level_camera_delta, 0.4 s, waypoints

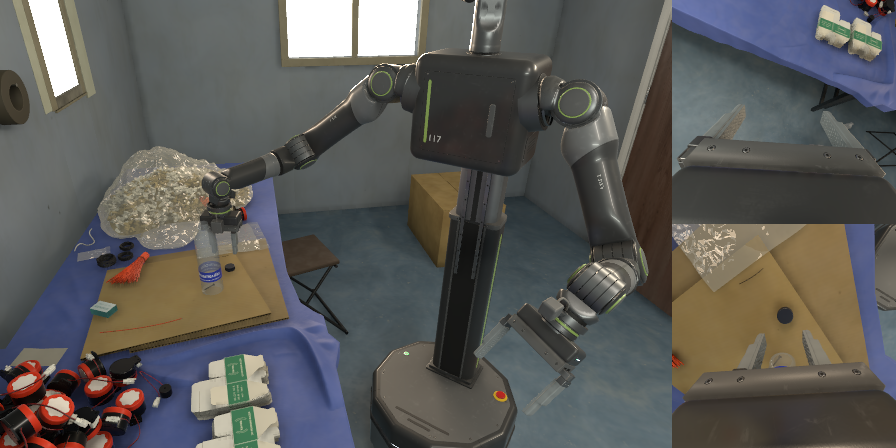R -336 691 1185, 0 100 0, 100 0 -8, 52. L 286 581 563, -61 78 -15, -42 -16 89, 110. Camera 786, 0 46 89, 100 0 0

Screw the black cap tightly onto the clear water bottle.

R501506500500501500503 L500500500500500500500
